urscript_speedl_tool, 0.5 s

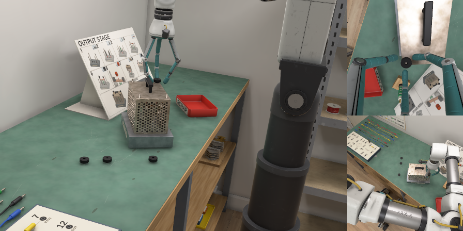R -17 387 1343, 0 100 0, -94 0 35, 39, tips 0 -25 200, 23 13 200, -22 13 199. Base. Camera 560, 3 36 93, 100 -9 0

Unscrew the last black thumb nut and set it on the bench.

speedl(in_tool([0.000, 0.001, 0.000, 0.00, 0.00, 1.79]), a=5)
rq_move(199)
set_thumb([0.000, 0.000, 0.000])
set_index([0.000, 0.000, 0.000])
set_middle([0.000, 0.000, 0.000])
set_base([0.000, 0.000, 0.000])
